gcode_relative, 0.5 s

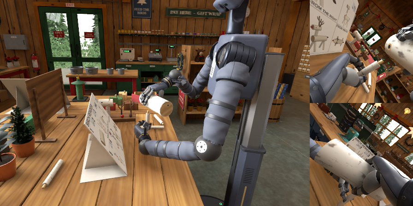R 422 34 234, 29 28 -92, 62 68 40, 71, tips 16 1 125, 20 90 127, 3 83 126, -13 85 122, -29 91 109. L 450 4 101, -26 -96 0, -96 26 0, 18, tips 15 -30 124, 23 -62 126, 7 -63 125, -10 -42 56, -22 -42 51. Base. Camera 227 934 562, 18 -93 -33, -98 -20 2

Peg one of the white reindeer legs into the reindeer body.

T1 G91 G1 X1.1 Y-0.6 Z-15.7 A0.5 B0.1 C0.0 S55.8
T2 G91 G1 X0.0 Y-1.8 Z-5.7 A0.0 B0.3 C0.0 S2.9
